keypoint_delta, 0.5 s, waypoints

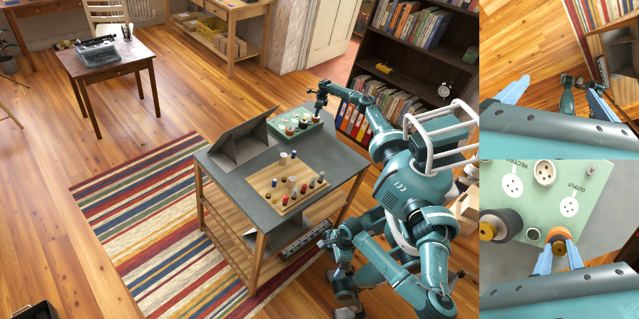R 553 1175 1624, 0 100 0, 35 0 94, 27. L 410 1074 571, 0 100 0, 1 0 100, 110. Base. Camera 1282, 4 70 71, 100 -5 0

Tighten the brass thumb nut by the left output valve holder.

R501500499496500514502500489 L500500500500500500500500500 B500500500
